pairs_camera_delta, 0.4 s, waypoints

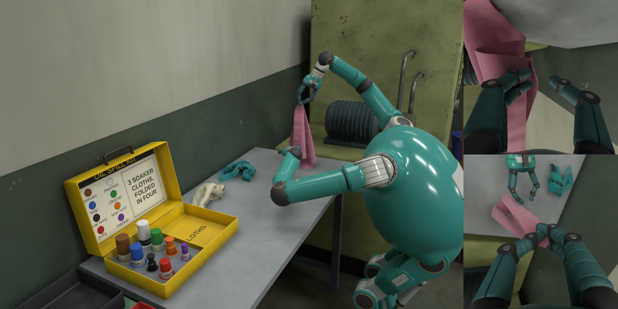R 343 -256 1795, -41 81 42, -90 -43 -6, 0, tips 0 -1 144, 12 0 146, -12 4 147. L 293 -21 1862, 5 -10 99, -100 4 5, 27, tips 0 22 145, 12 -22 147, -12 -21 146. Base. Camera 1643, -6 -93 -37

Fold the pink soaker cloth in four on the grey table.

R: position x=+0 y=+0 z=+0 rotation rx=+0.0 ry=+0.1 rz=+0.0 thumb thumb_x=+0 thumb_y=+28 thumb_z=-20 index index_x=+0 index_y=-24 index_z=-15 middle middle_x=+0 middle_y=-24 middle_z=-15 | L: position x=+1 y=-8 z=+14 grip=+1 thumb thumb_x=+0 thumb_y=+1 thumb_z=+1 index index_x=+0 index_y=+0 index_z=+0 middle middle_x=+0 middle_y=-1 middle_z=+0 | base forward=+0 left=+0 turn_left=+0.0
